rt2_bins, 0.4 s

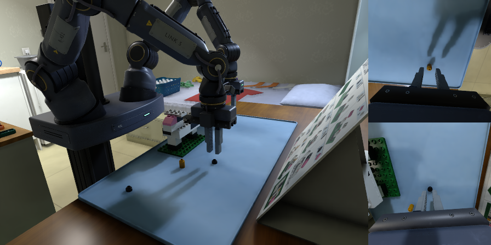R 531 -62 51, 0 0 -100, 100 0 0, 14. L 429 270 51, 0 0 -100, -100 0 0, 29. Base. Camera 801 -587 346, -53 77 -34, 83 55 -7

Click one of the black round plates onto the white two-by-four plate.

0 128 128 121 128 128 128 222 128 128 128 128 128 128 187 128 128 128
